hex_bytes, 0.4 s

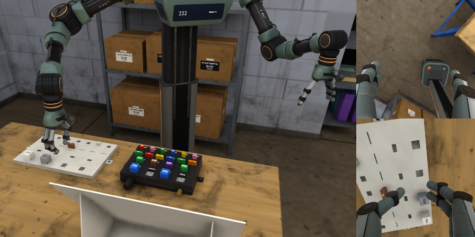R -427 601 872, -2 100 -6, -35 -7 -94, 41, tips 0 -29 145, 12 29 146, -12 28 147. L 553 474 1023, 0 100 0, -94 0 -34, 126, tips 0 75 145, 12 -74 147, -12 -74 147. Base. Camera 678, 1 48 87, 100 -1 0

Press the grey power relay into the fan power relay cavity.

57990693A81181771FAD2800800800800800800800800800800800800800800800000800800800800800800800800800800800800
